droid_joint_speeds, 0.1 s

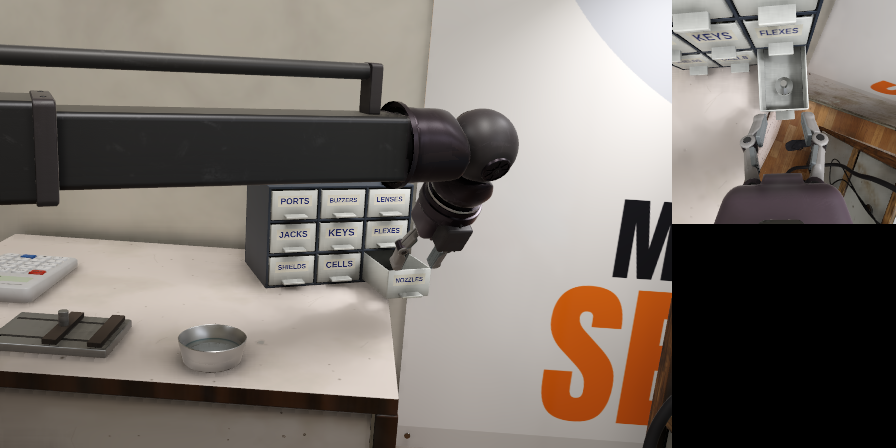R joints -26 278 283 36 -88 -86, 939 567 58, -23 54 -81, 93 38 -1, 38. Torso joints 594. Camera 856 -254 305, -2 97 -25, 100 4 6

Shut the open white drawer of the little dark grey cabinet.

[0.00, 0.000, 0.000, 0.00, 0.00, 0.00, 0.45, 0.000]
